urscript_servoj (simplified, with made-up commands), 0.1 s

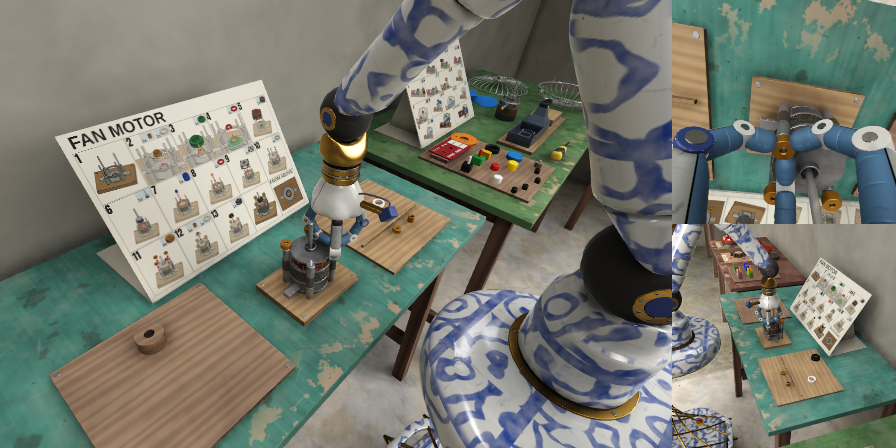R joints -34 25 -22 120 14 38 -77, 436 103 91, 0 0 -100, 17 98 0, 14, tips 0 -16 132, 13 7 132, -11 8 132. Torso joints 510. Base. Camera 65 449 542, 58 -54 -62, -63 -77 8
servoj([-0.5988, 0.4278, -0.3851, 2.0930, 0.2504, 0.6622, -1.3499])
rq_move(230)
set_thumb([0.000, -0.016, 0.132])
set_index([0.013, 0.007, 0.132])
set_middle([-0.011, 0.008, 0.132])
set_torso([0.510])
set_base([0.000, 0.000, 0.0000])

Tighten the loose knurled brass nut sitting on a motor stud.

servoj([-0.6650, 0.4426, -0.4633, 2.0922, 0.3068, 0.6707, -1.1574])
rq_move(255)
set_thumb([0.000, -0.003, 0.123])
set_index([-0.002, -0.002, 0.119])
set_middle([0.004, -0.003, 0.118])
set_torso([0.512])
set_base([0.000, 0.000, 0.0006])
